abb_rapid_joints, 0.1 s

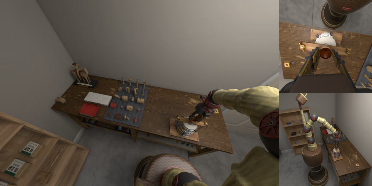R joints 14 -7 35 108 1 43 153, 452 -102 1061, 0 1 -100, -21 98 1, 45. Torso joints 282. Base. Head 16 52. Camera 48 211 1767, 59 16 -79, 27 -96 0
MoveAbsJ [14.1,-6.6,34.9,108.4,0.6,43.1,153.1], vmax, fine, tool0;
g_MoveTo 45.4;
Set_torso [282.1];
Set_base [0.0,0.0,0.0];
Set_head [15.6,52.1];

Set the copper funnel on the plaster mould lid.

MoveAbsJ [14.1,-6.1,35.6,108.6,0.6,41.8,153.0], vmax, fine, tool0;
g_MoveTo 34.3;
Set_base [0.0,-0.1,0.0];
